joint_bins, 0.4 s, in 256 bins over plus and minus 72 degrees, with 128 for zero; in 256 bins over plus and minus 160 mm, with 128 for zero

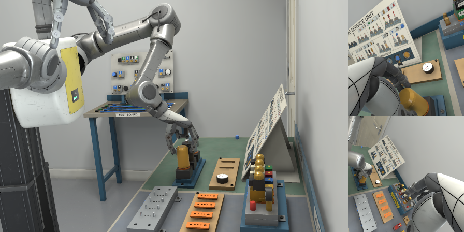R joints 156 134 -97 120 -65 107 -172, 264 -422 522, 0 0 -100, 94 34 0, 104, tips 9 -10 133, 25 112 135, 7 113 135, -11 113 131. L joints 109 13 -116 123 57 -75 155, 481 -91 124, 0 0 -100, -98 -21 0, 43, tips 14 -21 134, 25 -81 135, 7 -80 135, -11 -43 71. Torso joints 810. Base. Camera 464 -1282 535, 0 97 -24, 100 -2 -8

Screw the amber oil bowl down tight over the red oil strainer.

128 128 128 128 128 128 128 255 128 128 128 128 128 128 128 128 128 128 128 128 128 128 128 128 128 128 128 84 128 124 128 129 130 128 128 128 128 128 128 128 128 128 128 128
